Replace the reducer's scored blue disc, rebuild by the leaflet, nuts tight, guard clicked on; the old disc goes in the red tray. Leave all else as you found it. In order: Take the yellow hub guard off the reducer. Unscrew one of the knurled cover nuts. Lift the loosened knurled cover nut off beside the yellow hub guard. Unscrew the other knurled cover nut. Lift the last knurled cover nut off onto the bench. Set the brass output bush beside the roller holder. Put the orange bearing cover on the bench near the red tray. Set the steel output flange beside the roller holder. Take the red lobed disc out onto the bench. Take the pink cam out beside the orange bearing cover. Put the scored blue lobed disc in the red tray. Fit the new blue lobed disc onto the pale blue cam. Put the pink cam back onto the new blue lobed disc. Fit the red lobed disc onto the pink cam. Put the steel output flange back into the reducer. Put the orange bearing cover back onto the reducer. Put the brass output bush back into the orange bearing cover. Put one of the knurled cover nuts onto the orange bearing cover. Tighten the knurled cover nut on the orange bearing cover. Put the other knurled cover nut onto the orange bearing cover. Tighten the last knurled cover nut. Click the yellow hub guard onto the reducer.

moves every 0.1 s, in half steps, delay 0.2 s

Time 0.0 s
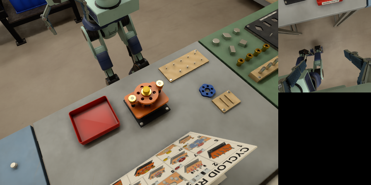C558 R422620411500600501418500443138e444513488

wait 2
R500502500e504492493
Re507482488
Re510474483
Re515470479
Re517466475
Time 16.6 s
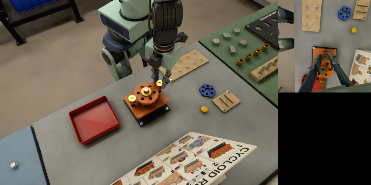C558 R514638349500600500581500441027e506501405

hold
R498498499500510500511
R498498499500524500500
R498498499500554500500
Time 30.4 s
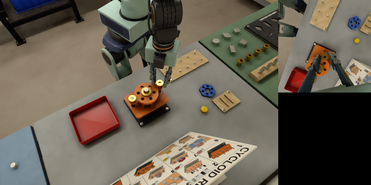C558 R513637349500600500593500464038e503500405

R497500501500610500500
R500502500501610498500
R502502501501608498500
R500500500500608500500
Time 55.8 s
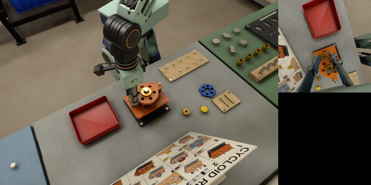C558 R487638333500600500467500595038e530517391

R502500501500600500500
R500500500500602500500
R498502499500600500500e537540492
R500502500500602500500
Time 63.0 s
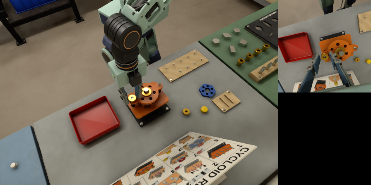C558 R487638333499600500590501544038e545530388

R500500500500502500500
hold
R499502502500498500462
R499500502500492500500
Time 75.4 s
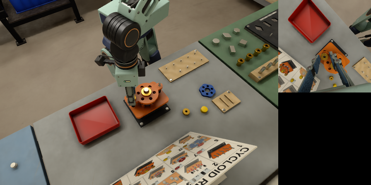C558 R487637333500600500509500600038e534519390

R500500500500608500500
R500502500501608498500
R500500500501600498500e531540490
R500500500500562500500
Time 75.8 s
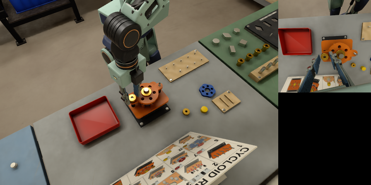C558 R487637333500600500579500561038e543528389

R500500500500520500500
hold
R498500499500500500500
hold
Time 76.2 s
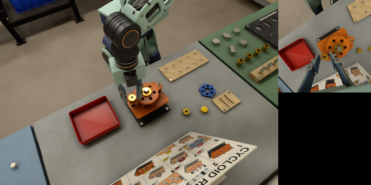C558 R487637333500600500596500527038e548533388

R502500501500498500462
R500500500500492500500
R500500500500480500500
R500500500500444500500
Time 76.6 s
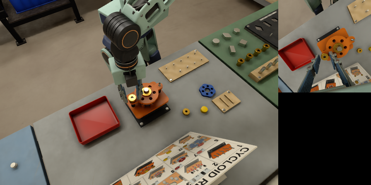C558 R487637333500600500596500528035e547533388

R500500500500410500500
R500500500499396502500e469464510
R499500502499390502500
R499500502500392500500
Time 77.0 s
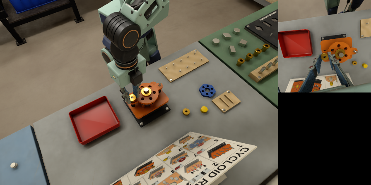C558 R487637333500600500571500571028e544528388

R499500502500392500500
R499500502500392500500e459468506
R499500502500392500500
R499500502500392500500
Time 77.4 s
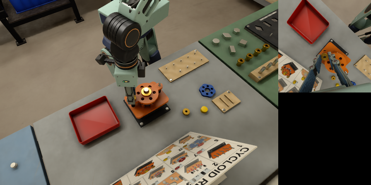C558 R487637333500600500495500600028e535520391

R499500502500392500500
R499500502502392501500
R499500502502392501500e463482504
R499500502500392500500
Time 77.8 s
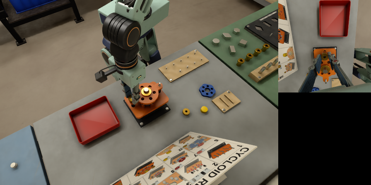C558 R487637333500600500423500564027e525513392

R498500503500392500500
R498500503501390503500
R498500503501394503500
R496500502502394501500
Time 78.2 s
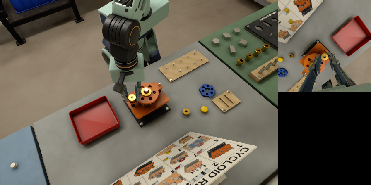C558 R487637333500600500401500486027e516509393

R497500501502394501500e472492500
R497500501500392500500
R496500502499390502500
R496500502499394502500
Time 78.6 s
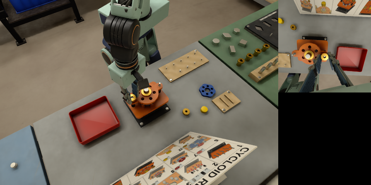C558 R487637333500600500443500418027e508507394

R497500501501394503500
R496500500501392503500
R496500500502390501500e479498500
R496500500500394500500
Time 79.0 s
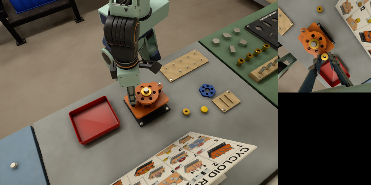C558 R488637333500600500533500406027e500505394

R496500500499400502500
R496500500499438502500
hold
hold
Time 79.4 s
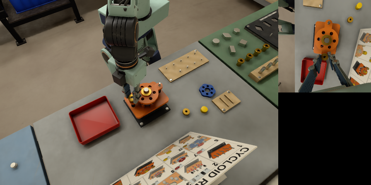C558 R487637333500600500584500445027e496504395

hold
R496490500
R496478500
R496472500500508500500
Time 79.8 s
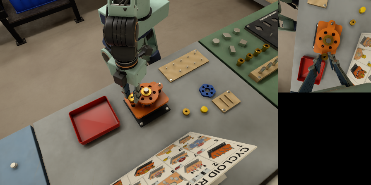C558 R487637333500600500586500448027e496504395

R498470496500520500500
R501474482500536500500
R499482465500548500500
R498510443503556499500
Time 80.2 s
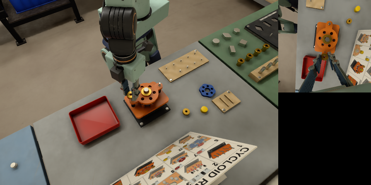C558 R487631332500600500580500440027e496502398

R495536425500560500500
R496554415500566500500
R495562416498572499500e530564416
R495574428497576501500
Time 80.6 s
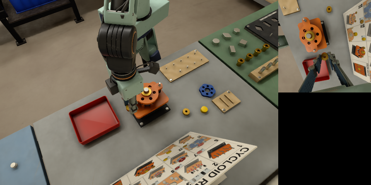C558 R486636317500600502541501409027e500511384

R496586442497576501500
R499588462496570500500
R498580480496560500500
R498560492497542501500
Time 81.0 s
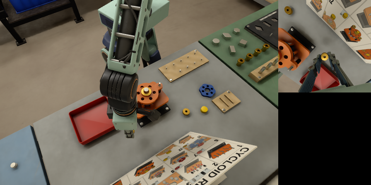C558 R486652305500600502492502400027e505524370

R499540497497524501500
R500524500500510500500
R502516501500504500500
R500508500
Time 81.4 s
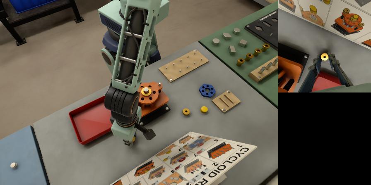C558 R485664303500600500465500406027e507533364

hold
hold
R500504500500500500514
hold
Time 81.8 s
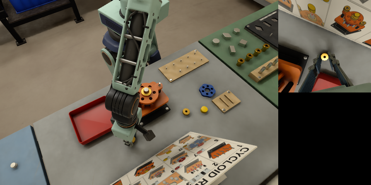C558 R485665303500600500464500407027e507534363

hold
hold
R499492502
R500482500
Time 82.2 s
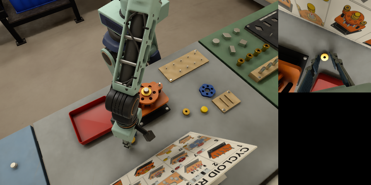C558 R485666303500600500464500407042e507534363

R502470501
R502462501500506500500
R501446505500514500500
R505428515501522498500e517460538
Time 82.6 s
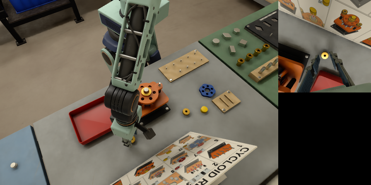C558 R486661303500600500463500407042e507532364

R511416532501528498500
R521418551500532500500
R525428568502532501513
R532442581503532499500
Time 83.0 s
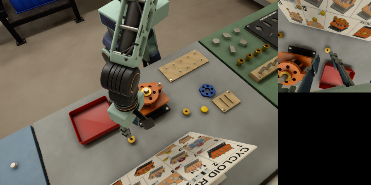C558 R487645308500600499447500415042e510523373

R535456587503530499500
R536460593503528499500
R533470586503526499500
R529484574503526499500
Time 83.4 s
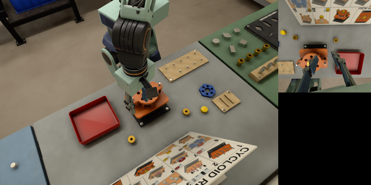C558 R494632326500600499428499430055e513509391

R522506554502524501500
R512528530502520501500
R505536512503512499500e522514483
R501536503503506499500e521516475
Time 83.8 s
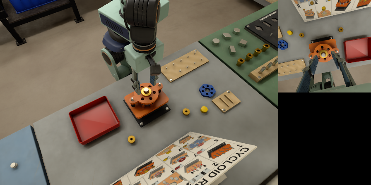C558 R500631341500600499417499445055e512502406

R500528500
R500520500
R500514500500498500460
R500508500500500500460
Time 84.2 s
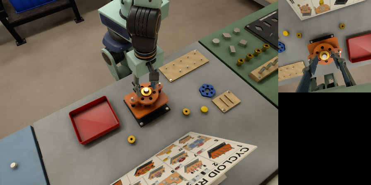C558 R500638341500600500414500449055e516505402

R500502500500500500460
R500500500500500500460
R500500500500500500490
R500500500500500500490
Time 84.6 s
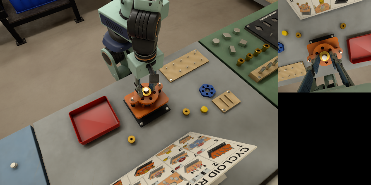C558 R500639341500600500414500448039e516505400

R500500500500500500490
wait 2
R500488500
R500476500
R499466502
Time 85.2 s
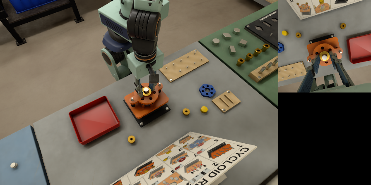C558 R500639341500600501414500449039e516505400

R500458500
R503448502
R509446505
R524456514
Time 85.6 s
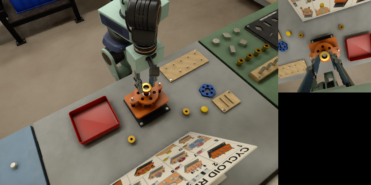C558 R500631341500600500414500449039e514503405

R543474522
R560502532
R574530540
R581544544
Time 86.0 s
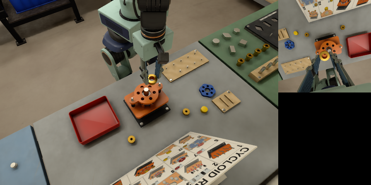C558 R507623345500600500414500449039e510499414

R581546544
R581546544e544512504
R580546542
R581546544
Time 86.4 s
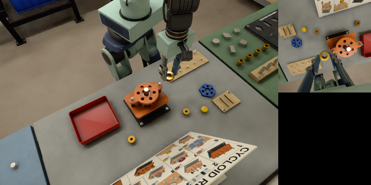C558 R525632355499600500414499449039e515500416

R581548544
R575550541
R571556537
R556568528
